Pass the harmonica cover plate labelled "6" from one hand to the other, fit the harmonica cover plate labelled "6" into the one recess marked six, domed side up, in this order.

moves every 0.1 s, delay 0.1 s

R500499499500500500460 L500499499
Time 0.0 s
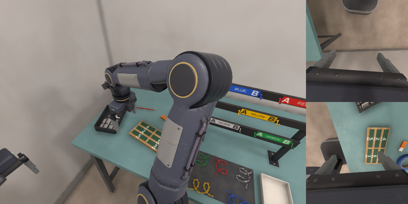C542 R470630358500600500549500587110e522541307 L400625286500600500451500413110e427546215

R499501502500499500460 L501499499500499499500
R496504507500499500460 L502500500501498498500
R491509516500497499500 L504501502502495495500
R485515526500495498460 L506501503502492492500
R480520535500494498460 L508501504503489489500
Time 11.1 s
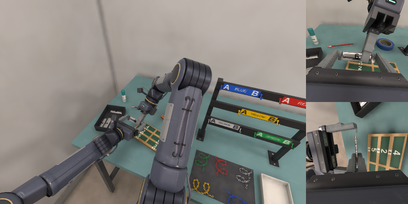C542 R479654374452578461539559570004e526560337 L477651379547530583587500451099e414610264

R500499498500500500518
hold
hold
hold
R501499499 L501499498
hold
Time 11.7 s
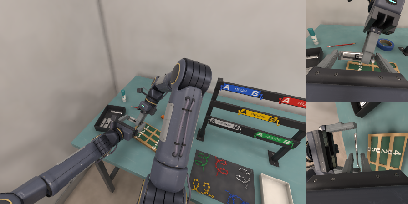C542 R479654373452578460539559570022e526560337 L477651379547529583587500451099e414610264

R501498499
R503494501
R507489504
R515481509501500499500
R522474514503501497500 L502500498
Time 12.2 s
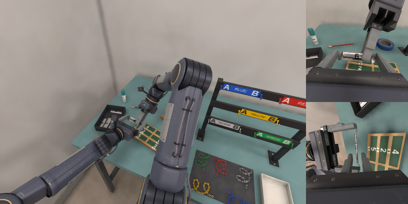C542 R481652375452578460539559570022e526560336 L477651379547529583587500451099e414610264

R529472517505501495500 L506502497498500501500
R532474518507501494500 L511505495496501502500
R529480515507501494500 L522509492494502504500
R520488509505501496500 L530515488491502507500
R510494504503501498500 L537520485489503508500
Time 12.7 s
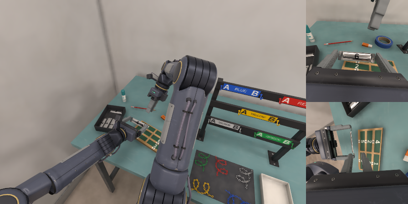C542 R495640384458586469545549575022e527555331 L482654377547535581586500450099e419604266

L539520485488503508500
L538521485487502508500
L535520485487502509500
L528521487489502508500
L522522489490502507500
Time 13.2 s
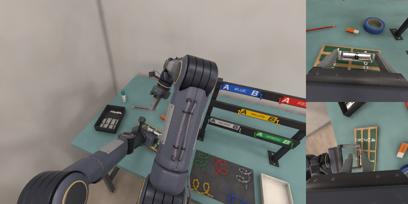C542 R497638385460587472547546575022e526555330 L502666371545559567583500445099e459585269

L512519493493501505500
L507511496496500503500
L502506497
hold
hold
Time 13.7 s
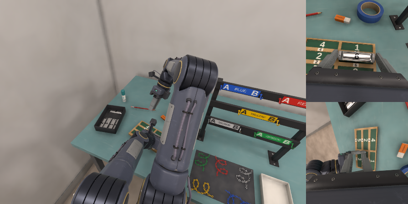C542 R497638385460587472547546575022e526555330 L509674368541569559582500443099e476588269

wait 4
L500499499
hold
L500499499
hold
hold
L500500499
L500502498
L500504498501501500500
L500505498
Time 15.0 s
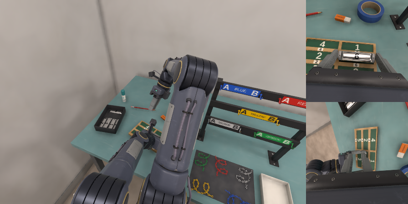C542 R497638385460587472547546575022e526555330 L509674368541569559582500443099e476589269

L500505498501500499500
L500504498
L499502498
hold
L500499498
